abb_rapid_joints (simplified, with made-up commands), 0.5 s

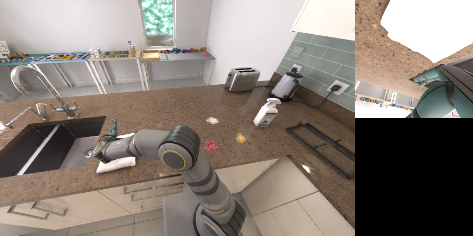R joints -37 32 26 94 -106 47 -36, 498 404 166, 98 -2 19, 18 46 -87, 81, tips 13 -11 103, 18 89 104, 3 90 106. Torso joints 552. Base. Head -9 43. Camera 21 146 619, 72 -12 -68, -16 -99 0
MoveAbsJ [-37.3,32.3,25.8,93.8,-105.5,46.9,-36.1], v10, fine, tool0;
g_MoveTo 80.6;
Set_thumb [12.6,-10.8,103.2];
Set_index [17.8,89.3,104.1];
Set_middle [3.4,89.8,105.5];
Set_torso [551.5];
Set_base [0.0,0.0,0.0];
Set_head [-9.3,43.0];

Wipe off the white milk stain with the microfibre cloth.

MoveAbsJ [-34.6,31.8,28.4,90.5,-94.4,47.8,-22.3], v40, fine, tool0;
Set_thumb [12.5,-11.2,103.4];
Set_index [17.7,89.2,104.2];
Set_middle [3.5,90.0,105.5];
Set_base [-0.2,-0.1,0.0];
